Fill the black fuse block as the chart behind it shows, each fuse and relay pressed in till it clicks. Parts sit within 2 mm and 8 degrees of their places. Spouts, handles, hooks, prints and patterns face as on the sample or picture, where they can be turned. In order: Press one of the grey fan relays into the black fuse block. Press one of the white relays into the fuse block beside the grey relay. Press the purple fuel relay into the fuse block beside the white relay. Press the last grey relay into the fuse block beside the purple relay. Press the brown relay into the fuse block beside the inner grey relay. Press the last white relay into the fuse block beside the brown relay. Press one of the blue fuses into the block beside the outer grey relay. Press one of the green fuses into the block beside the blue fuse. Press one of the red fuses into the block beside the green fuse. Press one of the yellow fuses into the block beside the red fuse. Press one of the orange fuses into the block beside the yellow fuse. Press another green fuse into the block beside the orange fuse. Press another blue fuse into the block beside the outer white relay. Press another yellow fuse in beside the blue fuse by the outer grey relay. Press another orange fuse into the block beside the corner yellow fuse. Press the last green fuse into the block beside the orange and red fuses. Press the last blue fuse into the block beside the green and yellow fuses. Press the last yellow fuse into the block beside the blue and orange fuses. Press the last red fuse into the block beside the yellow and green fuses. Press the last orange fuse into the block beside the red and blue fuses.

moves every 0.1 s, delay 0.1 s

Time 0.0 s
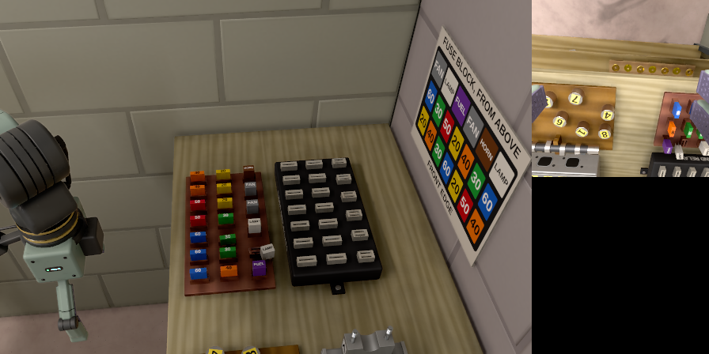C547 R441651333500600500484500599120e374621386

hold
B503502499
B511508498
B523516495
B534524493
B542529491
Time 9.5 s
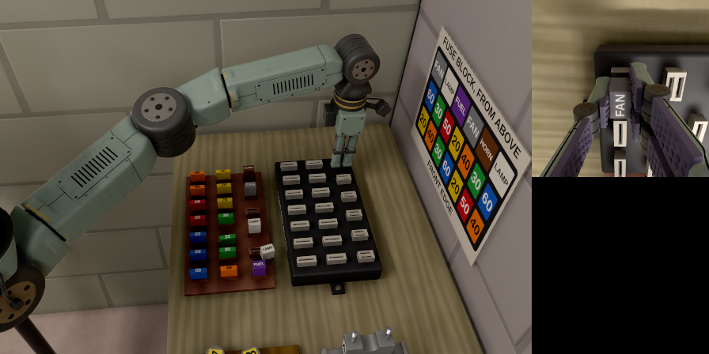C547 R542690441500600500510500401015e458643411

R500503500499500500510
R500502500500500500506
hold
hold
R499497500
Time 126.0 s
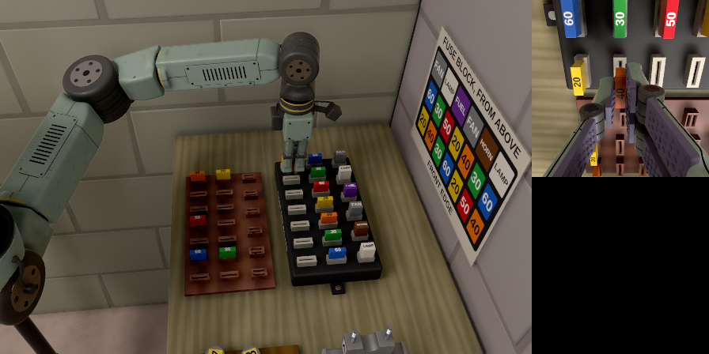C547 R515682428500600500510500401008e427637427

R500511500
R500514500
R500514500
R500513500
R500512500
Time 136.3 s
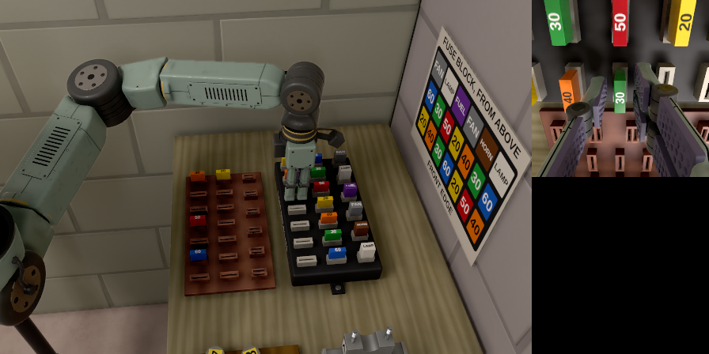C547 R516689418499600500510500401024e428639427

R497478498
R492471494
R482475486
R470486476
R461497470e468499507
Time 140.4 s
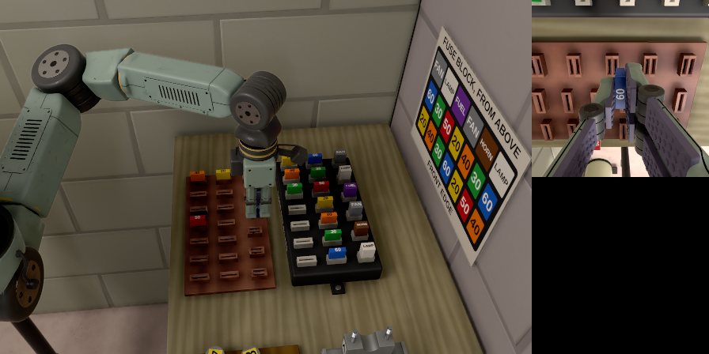C547 R502681399499600499510499401008e418633428

R538502522
R529502516
R521503512
R513503507
R507503504
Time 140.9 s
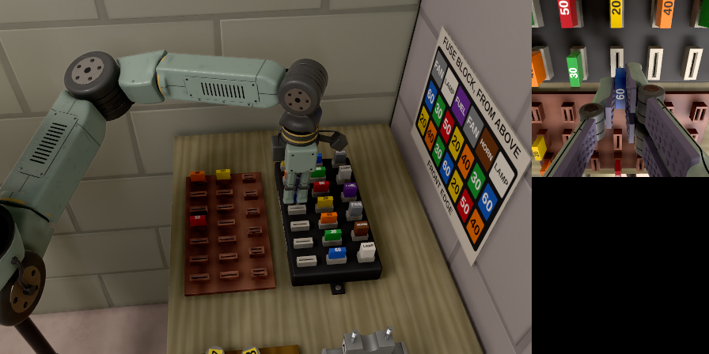C547 R517682407500600499510499401008e429635425

hold
R501500500
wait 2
R500506500
R500513500
R500516500
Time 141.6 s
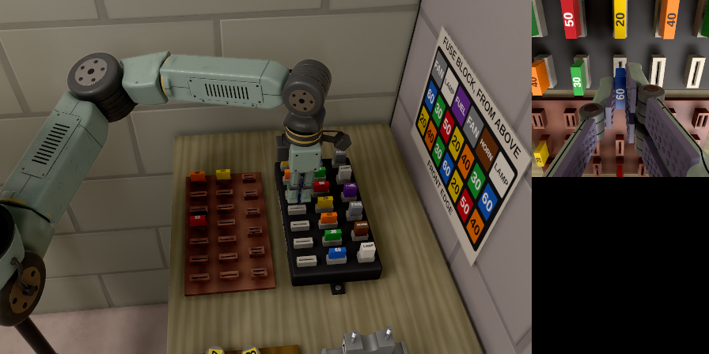C547 R517685407500600500510500401008e430636425

R500514500
R500512500
R500512500
R500513500
R500513500
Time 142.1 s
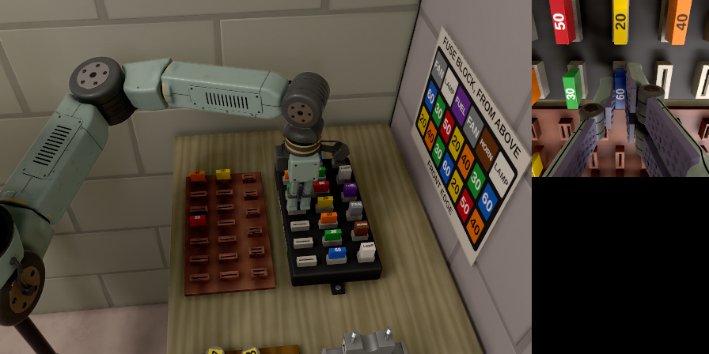C547 R518688407501600500510500401008e430638426

R500514500500500501500
R501512500
hold
hold
R500510500
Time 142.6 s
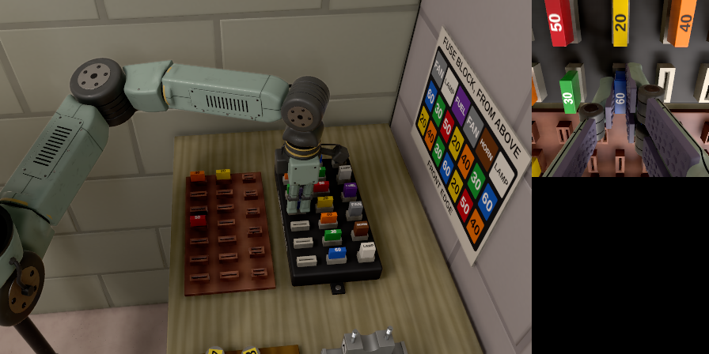C547 R518690407500600500510500401008e430639426

hold
R500508500
R500504500
R500499500
R500498500
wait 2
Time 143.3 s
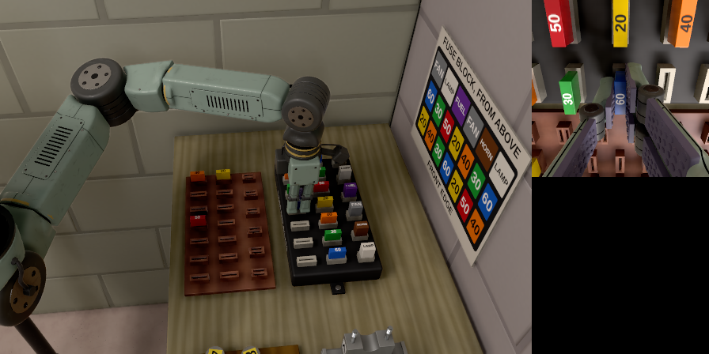C547 R518690407500600500510500401008e430638426

R499498500500500500516
hold
hold
hold
hold
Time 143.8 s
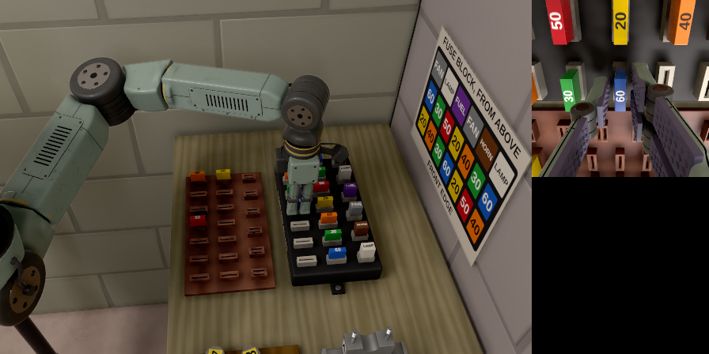C547 R517690407500600500510500401024e430638426

hold
R500496500
R501487500
R498477502
R492471505
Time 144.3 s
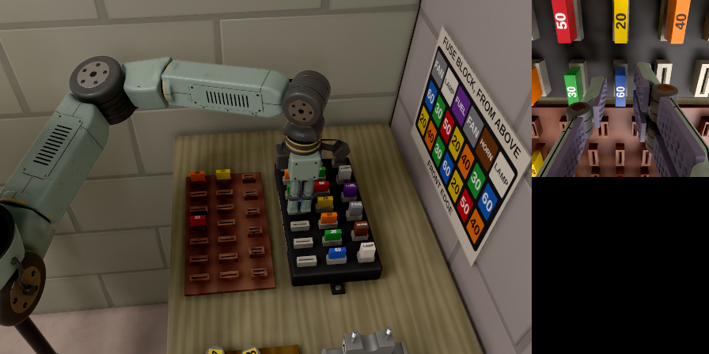C547 R517685408500600500510500401024e430636425

R481476513
R468487522
R459498528
R456502530
R455505531e455510508
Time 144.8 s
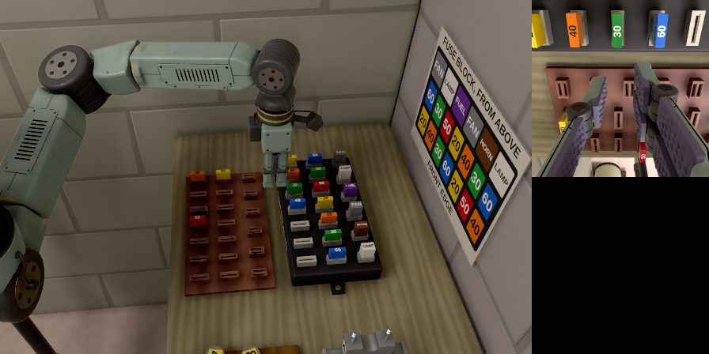C547 R501678419500600500510500401024e412634429

R457507529
R461511527
R465514524
R472516519
R481516513
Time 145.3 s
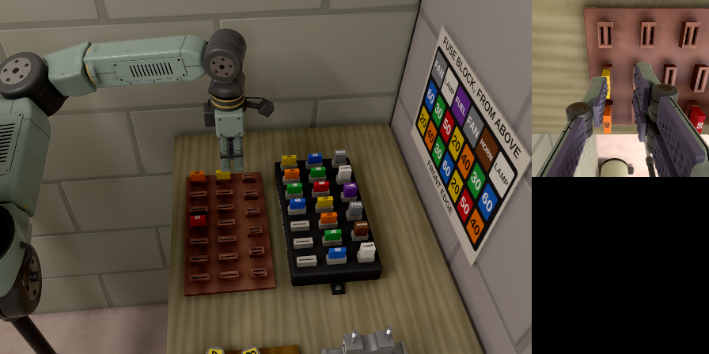C547 R481684433500600500510500401024e392640431

R490513507
R495509503
R499505501
hold
hold
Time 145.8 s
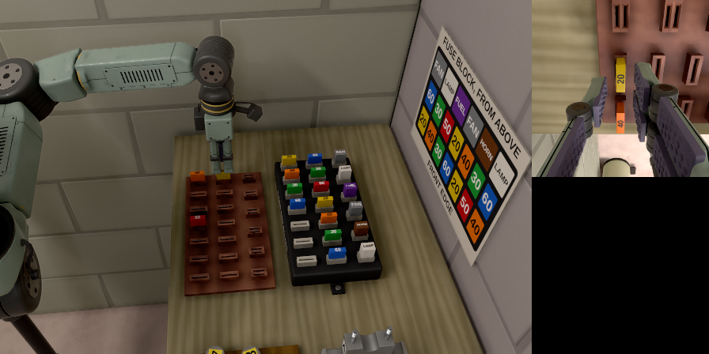C547 R478689435500600500510500401024e389642431

hold
R500512500
R501523499500500500476
R501521500
R500510500
hold
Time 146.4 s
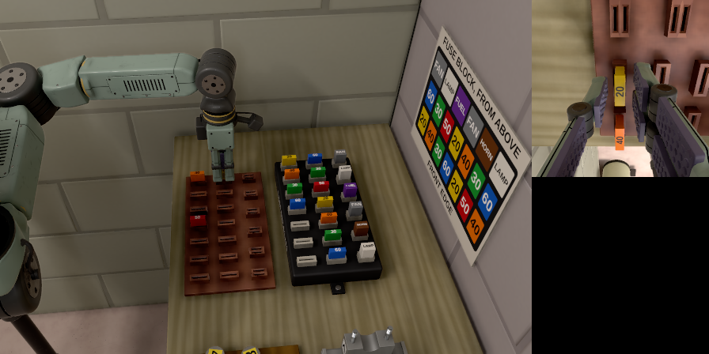C547 R479696434500600500510500401017e389645432

hold
hold
hold
hold
R500498500
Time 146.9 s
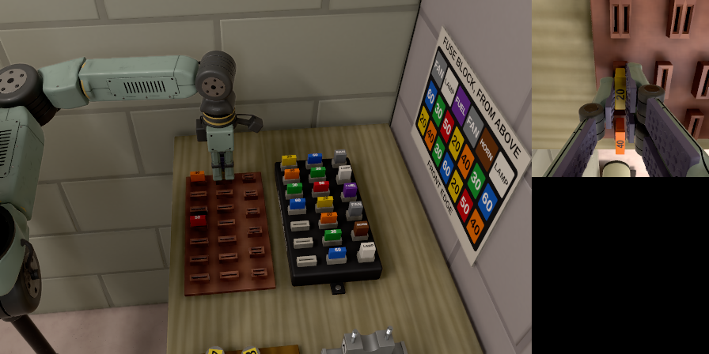C547 R478696434500600500510500401008e389645432

R500490500
R501481499
R508473493
R516470485
R527473475
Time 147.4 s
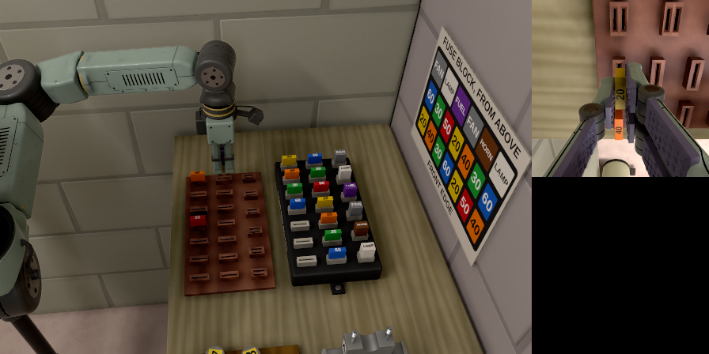C547 R481687433500600500510500401008e393640431

R535479468
R540485463
R541490462
R542495461
R542498461
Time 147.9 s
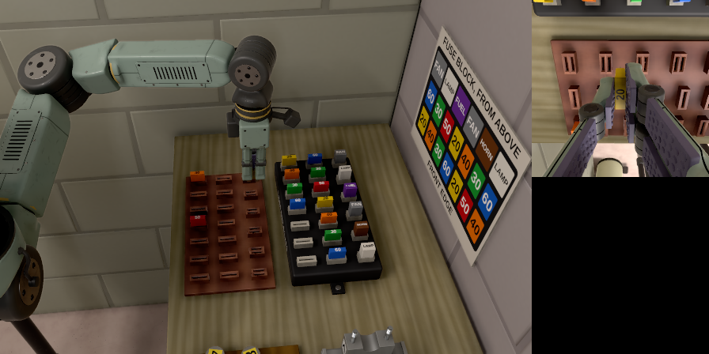C547 R500678414499600500510500401008e415633428

R537502466
R533505470
R525508478
R517509484
R509507491
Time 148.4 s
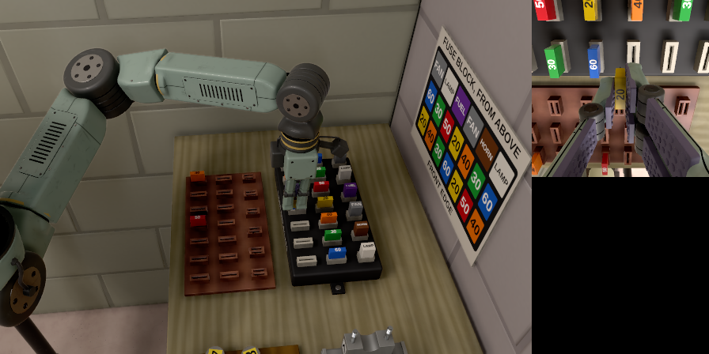C547 R517680399499600500510500401008e432633423

R503505497
R501503499
hold
hold
hold
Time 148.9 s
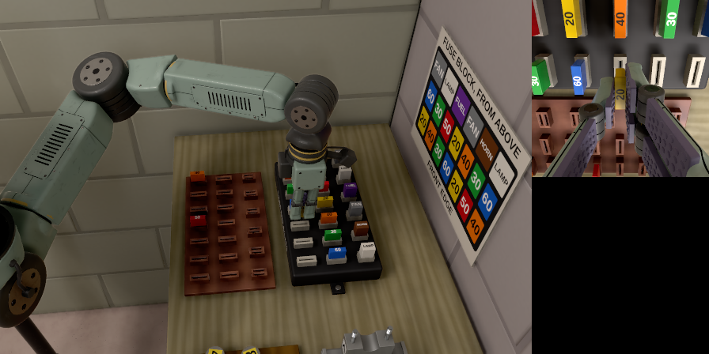C547 R518682397500600500510500401008e433633423

R500507500
R500514500
R500516500
R500514501
R500512500
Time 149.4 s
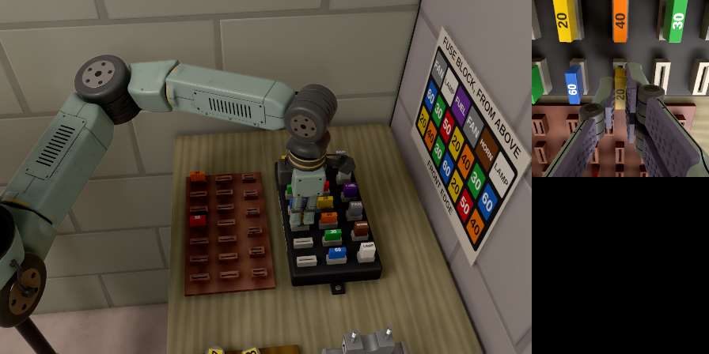C547 R519687397500600500510500401008e433636424

R500512500
R500513500
R500513500
R501514500
R501512500
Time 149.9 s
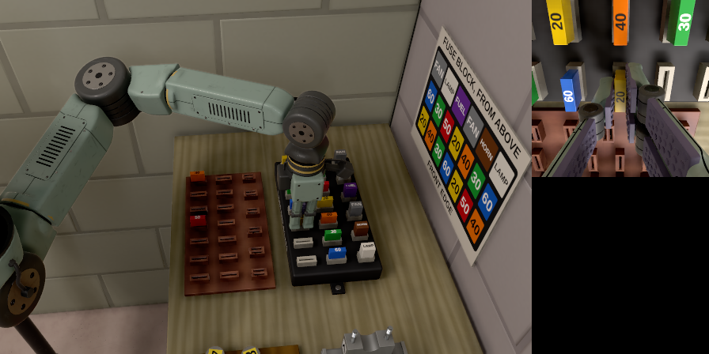C547 R519690397500600500510500401008e433637425

hold
hold
R500504500
R500499500
R500498500
hold
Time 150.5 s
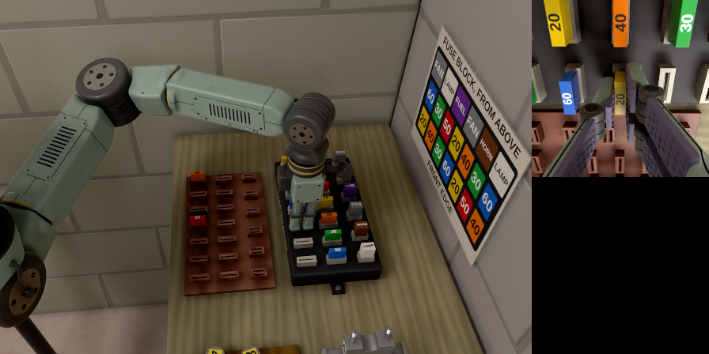C547 R519690397500600500510500401008e433637424

hold
R500498500500500500516
hold
hold
hold
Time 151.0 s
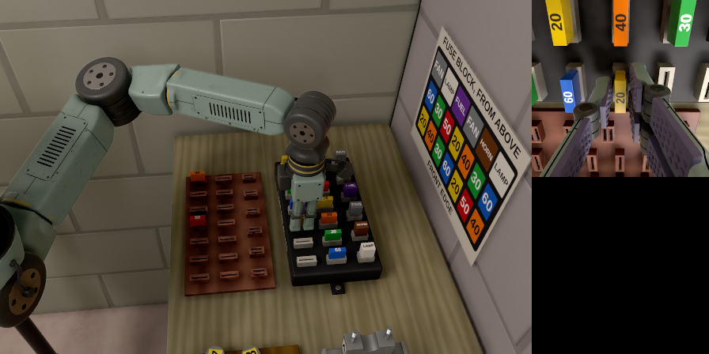C547 R519690397500600500510500401024e433637424

hold
hold
R500495500
R500486500
R495476500
R487468501
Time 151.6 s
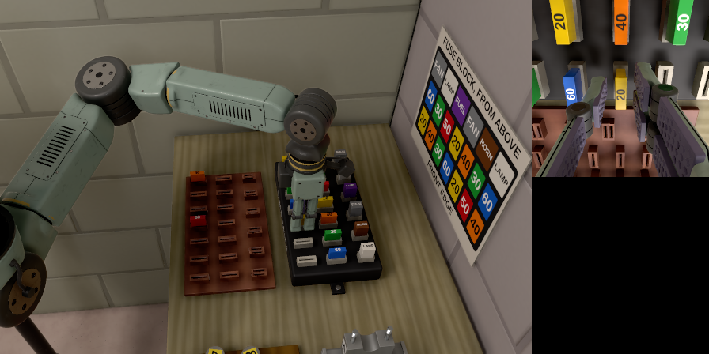C547 R518686397500600500510500401024e432634424

R473471503
R457484504
R447495505e451501512
R444501506
R445506506
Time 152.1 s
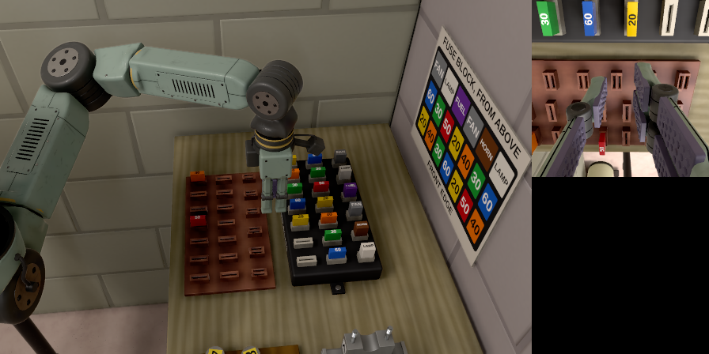C547 R499676399501600500510500401024e412631428

R444510505
R447513505
R454516504
R465519503
R477519502
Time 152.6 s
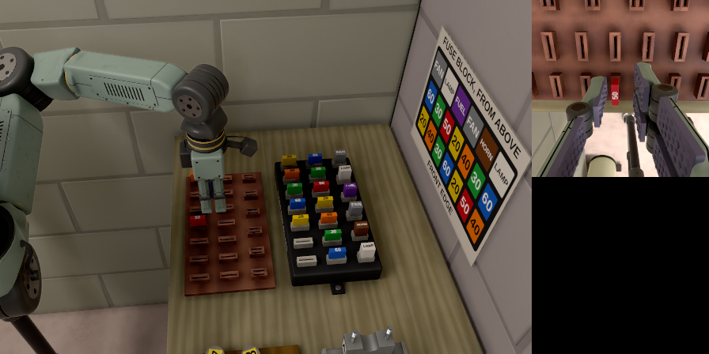C547 R472683402501600500510500401024e386637429

R488515501
R494511501
R498506501
hold
hold
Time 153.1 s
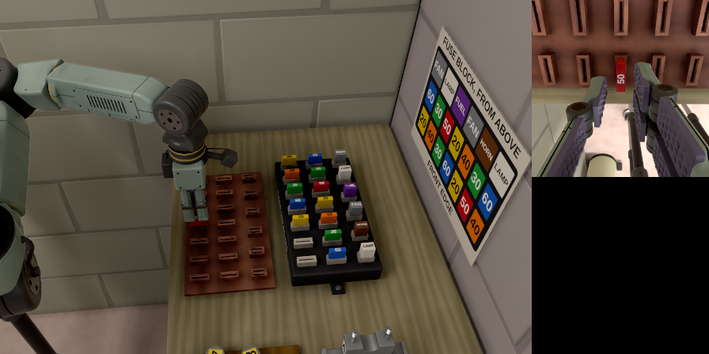C547 R468689402500600500510500401024e382640429

hold
R501513499
R501524499500500500476
R500520499
R500509500
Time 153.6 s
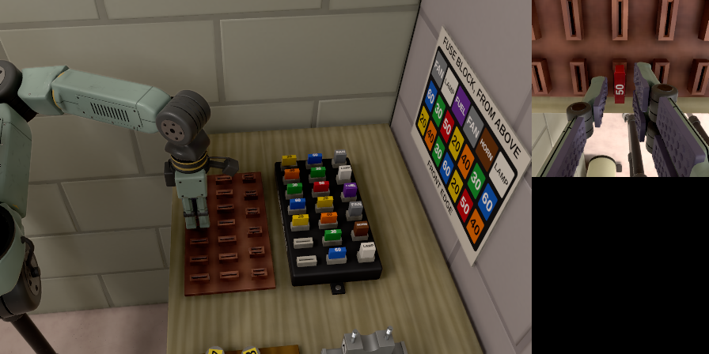C547 R468695402499600500510500401018e383643430

hold
hold
hold
hold
hold
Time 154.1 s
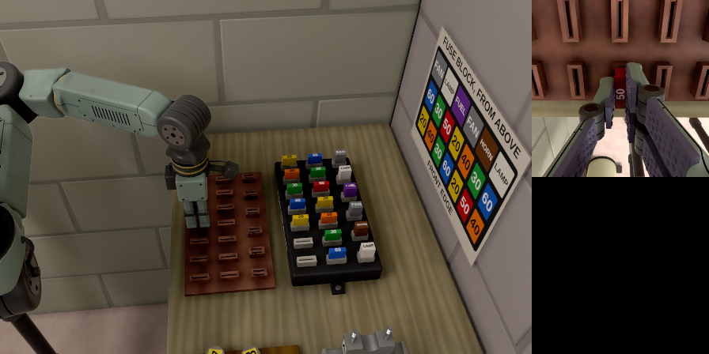C547 R468696402500600500510500401008e383643430

R500499500
R500491500
R501482500
R510476497
R521475494
R535479490
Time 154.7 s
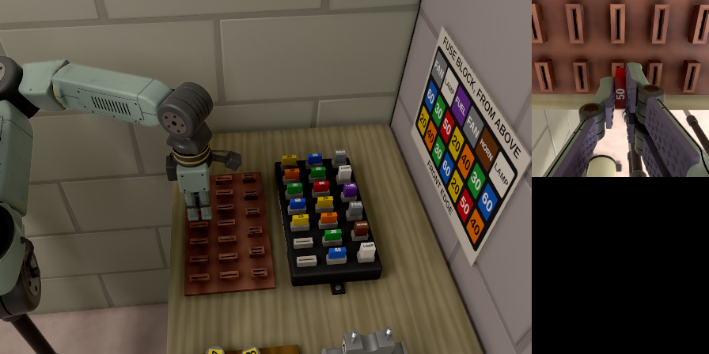C547 R472687401500600500510500401008e387638430

R546484487
R552489485
R553493484
R553496485
R551499485
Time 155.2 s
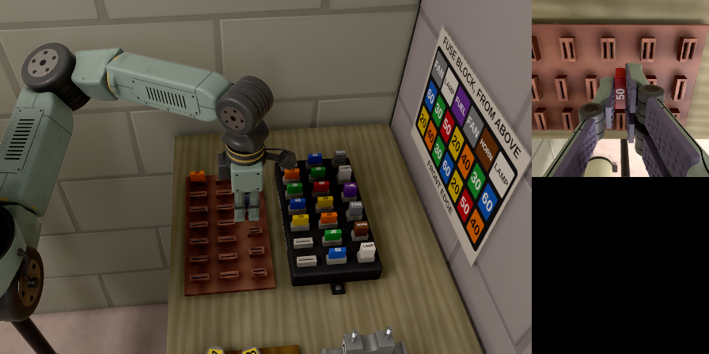C547 R498681393499600500510500401008e416632427

R546501487
R542501488
R533502491
R523503494
R514503496
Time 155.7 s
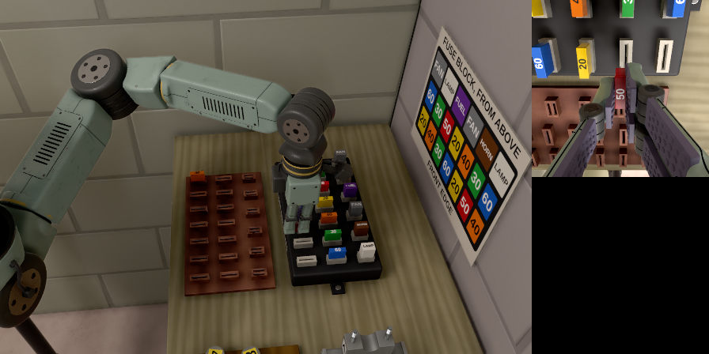C547 R518682387499600500510500401008e435631422

R507503498
R503502500
hold
R500500500
hold
R500501500
R500506500
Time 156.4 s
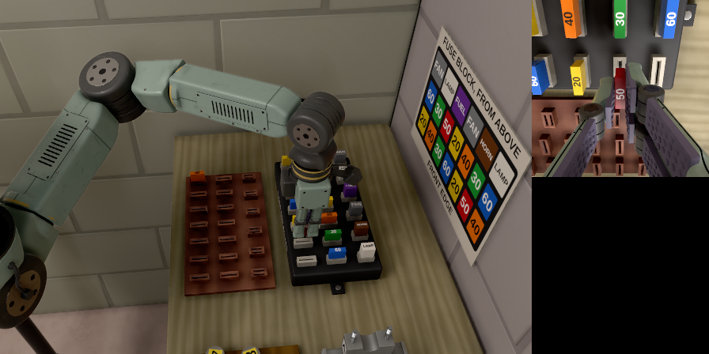C547 R520682387500600500510500401008e437632421

R500512500
R500514500
R500514500
R500513500
R500512500
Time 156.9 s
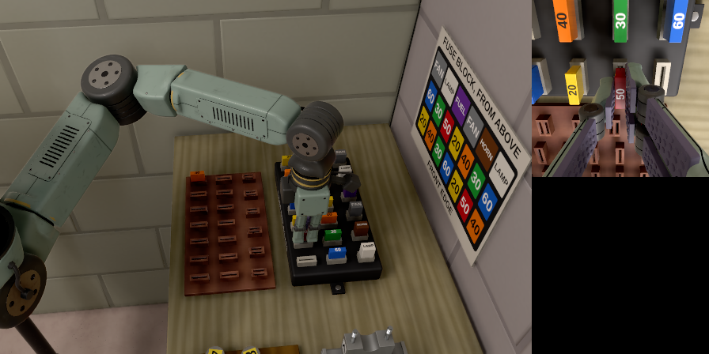C547 R520687387500600500510500401008e437634422

R500512500
R500513500
R500514500
R501513500
hold
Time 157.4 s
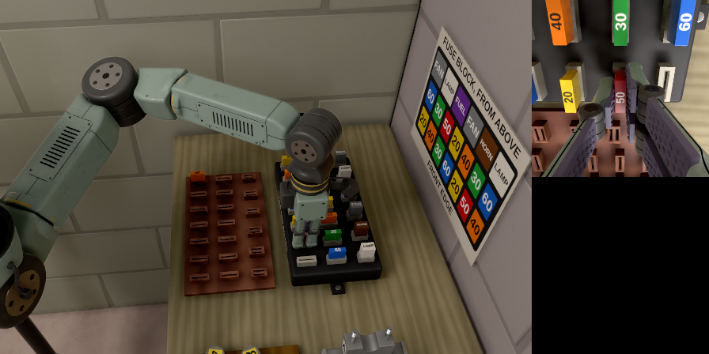C547 R520690387500600500510500401008e437636422

hold
hold
R500504500
R500499500
R499498500
hold
